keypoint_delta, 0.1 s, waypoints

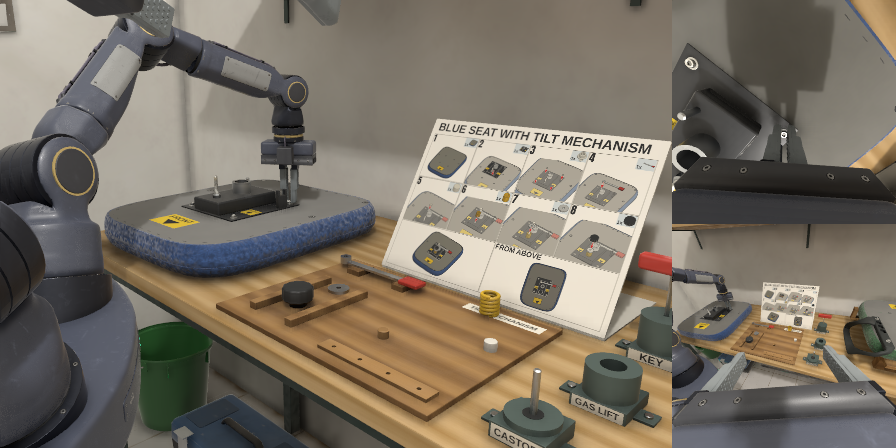R -61 -24 376, 43 41 80, 89 -5 -45, 110. L -101 305 1281, 0 100 0, 99 0 -14, 7. Base. Camera 391, 0 28 96, 100 0 0

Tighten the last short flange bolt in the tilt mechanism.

R499500500501500499501500499 L501500499490500493510500508 B500500500
